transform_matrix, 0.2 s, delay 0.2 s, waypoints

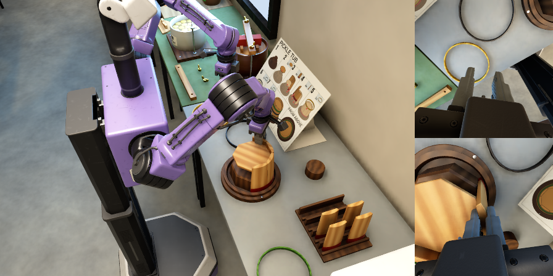R 454 -40 150, 7 7 -100, 67 73 9, 12. L 391 177 251, 0 0 -100, -67 -74 0, 30. Base. Camera 101 -835 1084, 13 67 -73, 97 -24 -5
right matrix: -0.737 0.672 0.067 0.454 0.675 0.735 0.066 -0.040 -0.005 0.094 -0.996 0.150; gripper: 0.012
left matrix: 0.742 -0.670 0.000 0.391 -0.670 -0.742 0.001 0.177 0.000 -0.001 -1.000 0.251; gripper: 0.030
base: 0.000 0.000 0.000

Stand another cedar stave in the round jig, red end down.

right matrix: -0.742 0.668 0.054 0.455 0.670 0.739 0.066 -0.040 0.004 0.085 -0.996 0.149; gripper: 0.028
left matrix: 0.745 -0.667 -0.001 0.392 -0.667 -0.745 0.001 0.176 -0.002 0.000 -1.000 0.251
